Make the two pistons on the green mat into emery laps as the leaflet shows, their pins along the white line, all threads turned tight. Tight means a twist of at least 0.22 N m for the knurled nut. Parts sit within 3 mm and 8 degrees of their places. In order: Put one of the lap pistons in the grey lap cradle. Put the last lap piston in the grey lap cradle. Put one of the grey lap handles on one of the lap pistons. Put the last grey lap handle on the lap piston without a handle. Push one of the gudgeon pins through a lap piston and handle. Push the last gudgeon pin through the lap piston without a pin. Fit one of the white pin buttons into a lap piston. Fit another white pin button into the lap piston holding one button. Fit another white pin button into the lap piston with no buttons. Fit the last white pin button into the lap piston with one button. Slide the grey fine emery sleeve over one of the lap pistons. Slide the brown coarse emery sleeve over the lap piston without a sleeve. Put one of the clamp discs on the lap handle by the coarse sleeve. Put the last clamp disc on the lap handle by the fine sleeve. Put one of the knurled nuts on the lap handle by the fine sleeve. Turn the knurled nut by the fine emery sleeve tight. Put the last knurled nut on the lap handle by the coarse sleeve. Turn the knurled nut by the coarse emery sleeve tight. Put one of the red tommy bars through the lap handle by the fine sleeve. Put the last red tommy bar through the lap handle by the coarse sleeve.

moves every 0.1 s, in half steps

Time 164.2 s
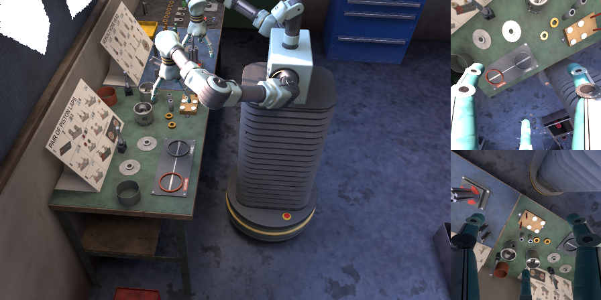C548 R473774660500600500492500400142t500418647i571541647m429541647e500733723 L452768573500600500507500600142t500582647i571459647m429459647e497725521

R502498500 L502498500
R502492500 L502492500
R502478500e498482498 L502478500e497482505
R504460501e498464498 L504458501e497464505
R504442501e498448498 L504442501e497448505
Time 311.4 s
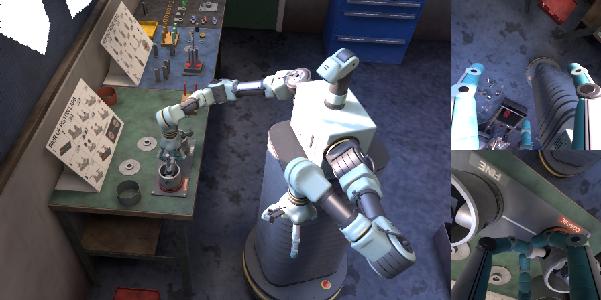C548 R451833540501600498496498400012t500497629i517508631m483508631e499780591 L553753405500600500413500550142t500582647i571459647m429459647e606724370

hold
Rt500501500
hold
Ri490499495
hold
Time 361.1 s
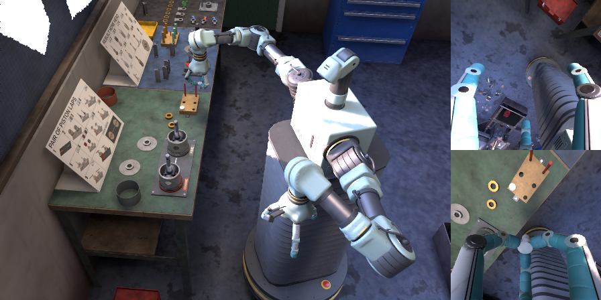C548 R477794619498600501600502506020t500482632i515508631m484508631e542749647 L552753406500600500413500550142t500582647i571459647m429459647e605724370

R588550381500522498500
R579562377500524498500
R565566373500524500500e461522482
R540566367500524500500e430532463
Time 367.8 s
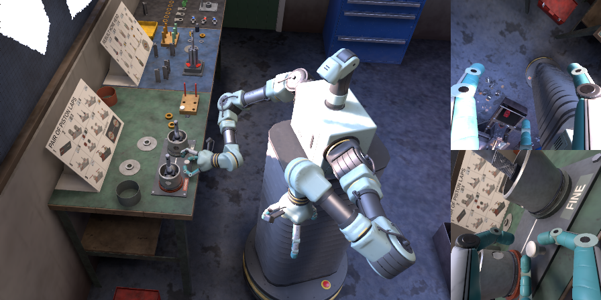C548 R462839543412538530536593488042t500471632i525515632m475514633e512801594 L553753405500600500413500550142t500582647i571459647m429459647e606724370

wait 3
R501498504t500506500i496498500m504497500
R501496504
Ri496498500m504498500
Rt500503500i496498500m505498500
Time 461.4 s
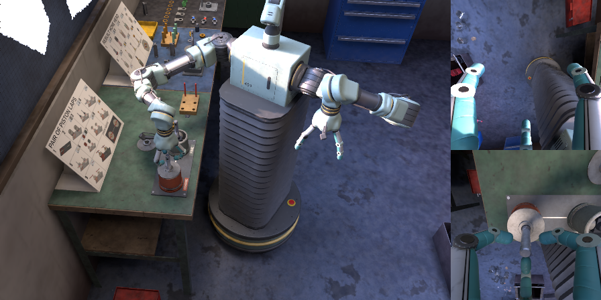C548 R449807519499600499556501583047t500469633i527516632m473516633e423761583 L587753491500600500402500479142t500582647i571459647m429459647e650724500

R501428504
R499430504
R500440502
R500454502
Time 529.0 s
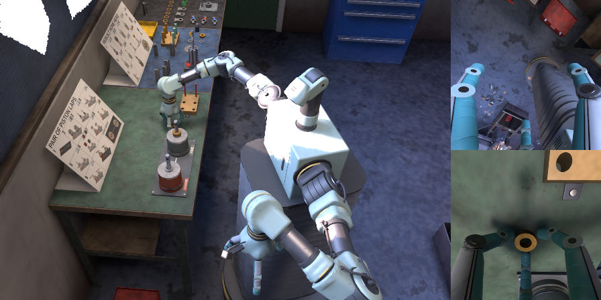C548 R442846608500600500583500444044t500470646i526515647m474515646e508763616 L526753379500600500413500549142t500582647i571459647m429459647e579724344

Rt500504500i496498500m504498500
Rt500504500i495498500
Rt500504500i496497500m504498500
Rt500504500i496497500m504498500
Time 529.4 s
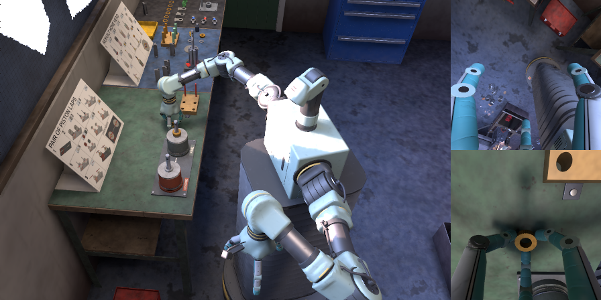C548 R442846608500600500583500444036t500474646i522513647m478513647e508763616 L526753379500600500413500549142t500582647i571459647m429459647e579724344

Rt500499500i496497500m499500500
Rt500504499i494496498m505497498
Rt500512495i484491492m516491492
Rt500521491i476486486m525486486
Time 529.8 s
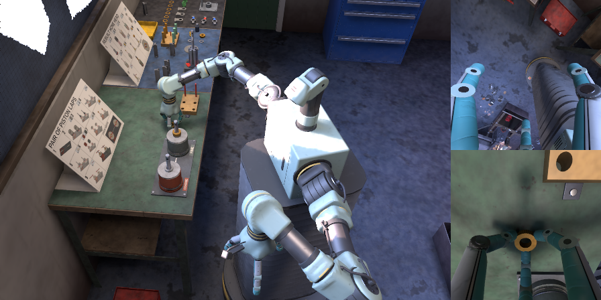C548 R442846608500600500583500444032t500475646i521512646m479512646e508763616 L525753379500600500413500549142t500582647i571459647m429459647e579724344

Rt500521490i474486484m525485485
Ri475486485
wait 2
R502482500
R500460498
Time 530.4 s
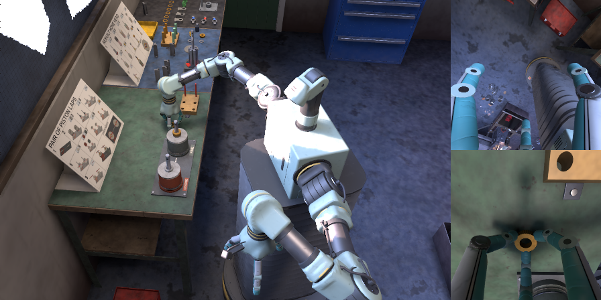C548 R442846608500600500583500444031t500476646i520511646m480512646e508763617 L525753379500600500413500549142t500582647i571459647m429459647e579724344

R497426485500492500500
R491398463500482500500
R482390431500468500500e477476491
R472396398500454500500e461484480
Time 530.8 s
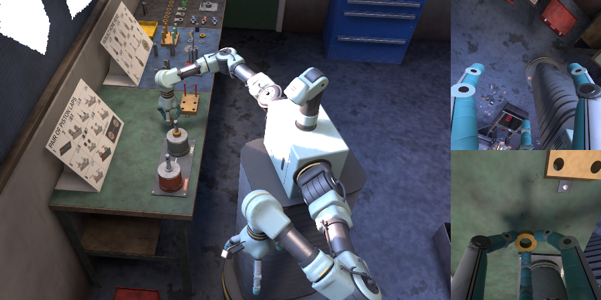C548 R440832603499600500587500451031t500476646i520511646m480512646e508759617 L526753380500600500413500549142t500582647i571459647m429459647e579724344

R463410372500438500500
R462424359500422500500
R465430352500404500500
R474432350500390500500
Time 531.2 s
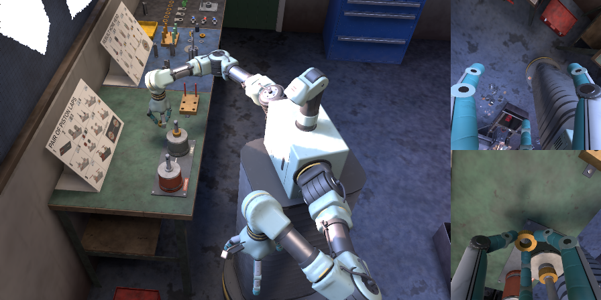C548 R434819581500600499600500490031t500476646i520511646m480512646e498759611 L525753379500600500413500549142t500582647i571459647m429459647e579724344

R489432347500380500500
R505432348500376500500
R523432350500380502500
R539434353500388502500
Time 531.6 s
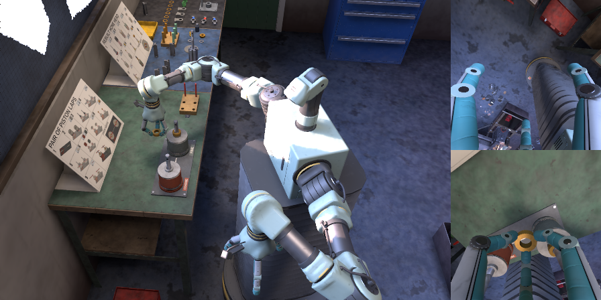C548 R433810559500600499587500549031t500476646i520511646m480512646e487759601 L525753379500600500413500549142t500582647i571459647m429459647e579724344

R554436356500404502500
R564440360500420500500
R565448366500440500500
R562460380500456500500
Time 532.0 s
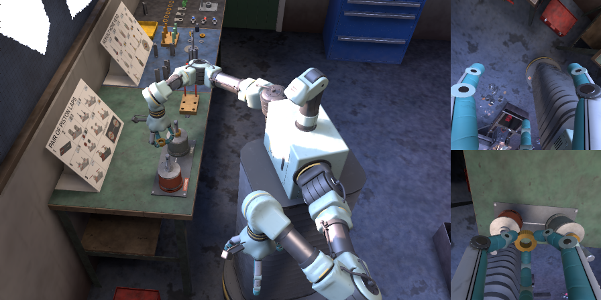C548 R442799532499600499546501589031t500476646i520511646m480512646e478755591 L526753379500600500413500549142t500582647i571459647m429459647e579724344

R548480408500472500500i475487485m523484485
R536498436498482498500
R519506465
hold
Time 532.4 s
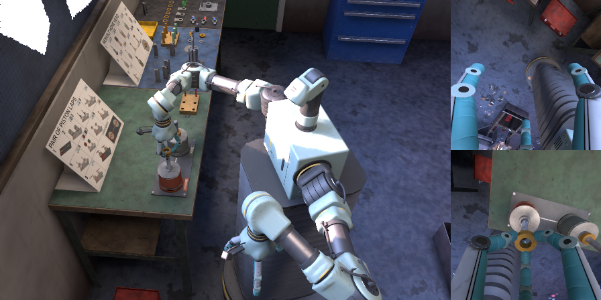C548 R449797519500600500534500594031t500476646i520512646m479511646e473754584 L526753379500600500413500549142t500582647i571459647m429459647e579724344

hold
hold
hold
hold
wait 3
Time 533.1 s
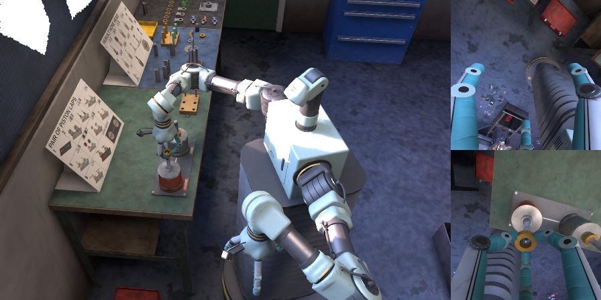C548 R449798518500600499533501594031t500476646i520512646m479511646e473754583 L526753379500600500413500549142t500582647i571459647m429459647e579724344

R501498504
hold
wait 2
R504500503
R503506505
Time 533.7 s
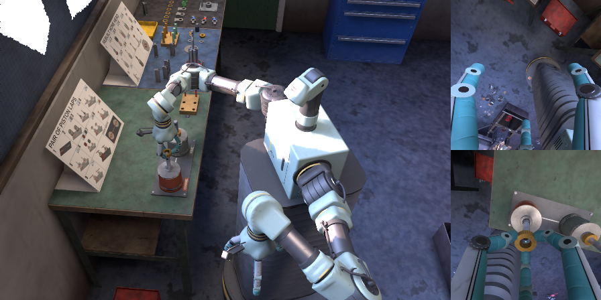C548 R449798519500600499533501594031t500476646i520512646m479511646e473755583 L526753379500600500413500549142t500582647i571459647m429459647e579724344

R503522505
R501540504
R501558504
R501570504
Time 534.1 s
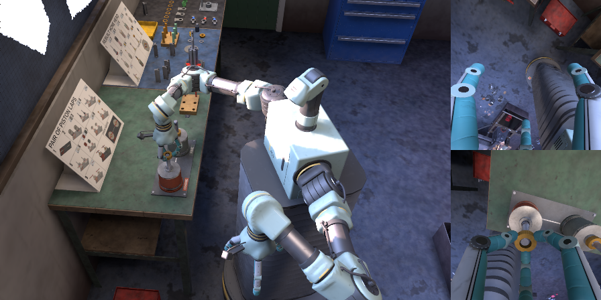C548 R449804519500600499533501594031t500476646i520512646m479511646e474759584 L526753379500600500413500549142t500582647i571459647m429459647e579724344

R502572502498500502500
R502568502
R504552501
R504536501
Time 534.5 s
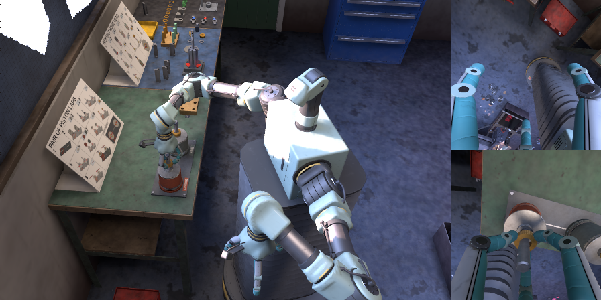C548 R449815519500600498533502594031t500476646i520512646m479511646e476767584 L526753379500600500413500549142t500582647i571459647m429459647e579724344

R502520500
Ri476486486m524486486
hold
hold
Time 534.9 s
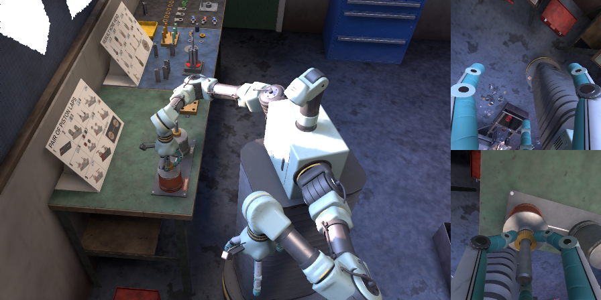C548 R449818519500600498533502594031t500476646i520511645m480511645e476769584 L526753379500600500413500549142t500582647i571459647m429459647e579724344

hold
R501502504500544498500t500519491i478487487m523487487
R501502504500588498500t500517492i480489489m521488489
R501502504500622498500t500515493i481490491m518488491
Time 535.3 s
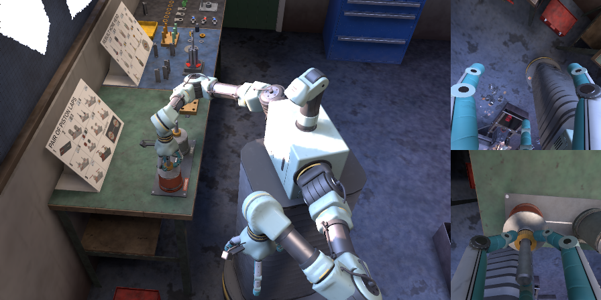C548 R449818519500600498558502582031t500476646i520511646m480512645e476768584 L526753379500600500413500549142t500582647i571459647m429459647e579724344

R501502504500636498500t500514494i482491492m517488492
R501502504500640498500i483492492m516489492
R501502504500640498500t500513494
R501502504500640498500t500513495i485492493m516490492
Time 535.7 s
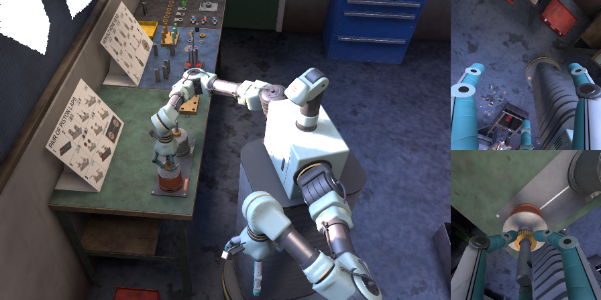C548 R449818519499600498598501517031t500476646i520511646m479512646e475763585 L526753379500600500413500549142t500582647i571459647m429459647e579724344

R501502504500642498500m515490493e496482499
R501502504500642498500
R501502504498642498500t500512495
R501502506498642498500
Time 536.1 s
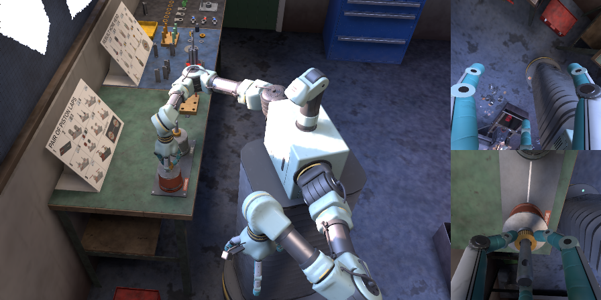C548 R449818519499600498581500442031t500476646i520511646m479512646e475759585 L526753379500600500413500549142t500582647i571459647m429459647e579724344

R501502506498642498500i485492494
R501502506501642496500
R501502504501640496500
R501502504501640496500
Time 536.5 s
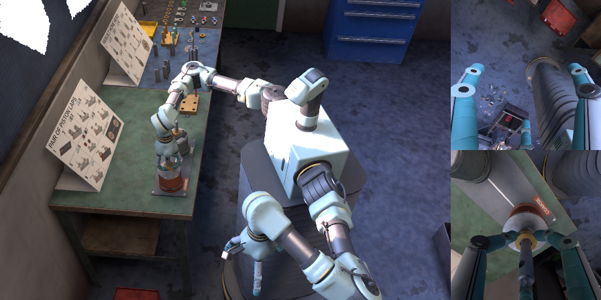C548 R449818519500600498516499401032t500476645i521512646m480513646e474755586 L526753379500600500413500549142t500582647i571459647m429459647e579724344

R501502504500642498500
R503502507500642498500
R503502505500642498500
R503502505498642498500
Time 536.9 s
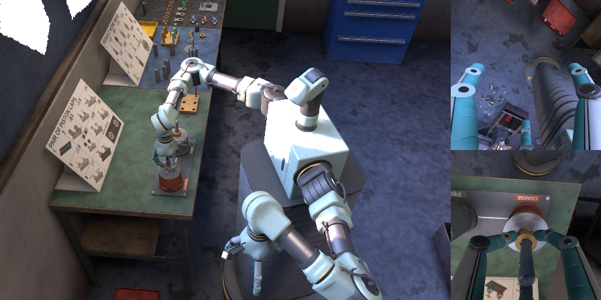C548 R449818519499600499441499420032t500476645i521512646m480513646e474750585 L526753379500600500413500549142t500582647i571459647m429459647e579724344

R501502504498642498500i484492493m513488493
R503502505498642498500
R503502505500640498500
R503502505501640496500
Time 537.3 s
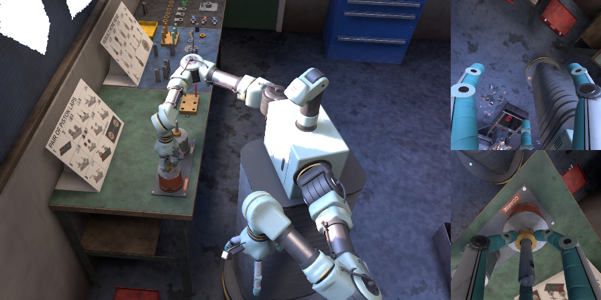C548 R449818519499600498401499486032t500476645i521512646m480512646e473746585 L526753379500600500413500549142t500582647i571459647m429459647e579724344

R501502504501640496500
R501502504498642498500
R503502505500640498500
R503502505500626498500
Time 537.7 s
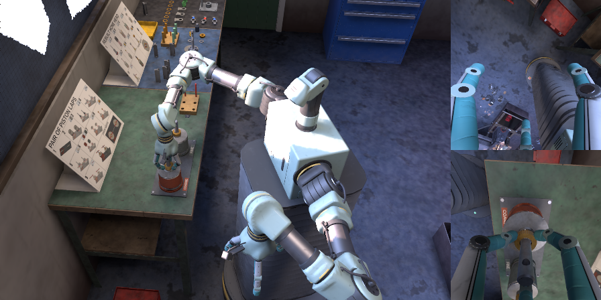C548 R449818519499600499420500560032t500476645i521511646m480512646e473742584 L526753379500600500413500549142t500582647i571459647m429459647e579724344

R503502505500606498500
R503502505500572498500i484493493
hold
hold
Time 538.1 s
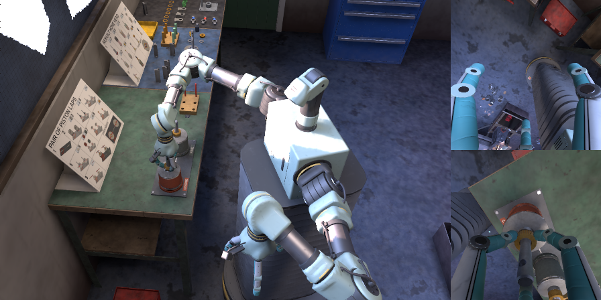C548 R449818519500600499448501585032t500476646i521511646m480512646e473739583 L526753379500600500413500549142t500582647i571459647m429459647e579724344

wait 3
Rt500506498i492497497m507495497
R503500505t500501500i499500500m501500500
Rt500499500i501501500m499501500
R503500505500494500500t500498500i502501500m497501500
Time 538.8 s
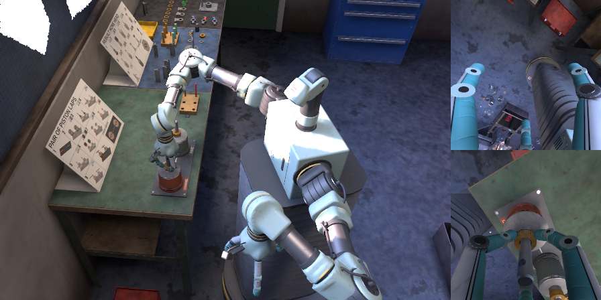C548 R449818519500600499449501586035t500474646i523512647m479513646e473739583 L526753379500600500413500549142t500582647i571459647m429459647e579724344

R502500502500456500500t500497500i502502500m497501500
R502498502500412502500e500526502
R502498502500380502500t500499499
R504498503500366502500i502501500m498501500
